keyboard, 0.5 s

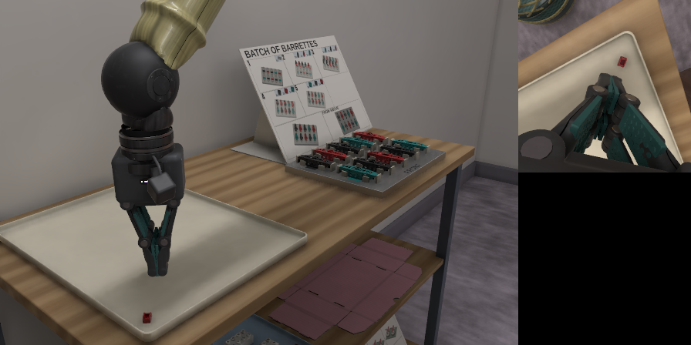R -135 333 571, 0 100 1, -100 0 -9, 0. Base. Camera 411, 0 35 93, 100 1 0

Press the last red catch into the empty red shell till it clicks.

> a10 f6 s14
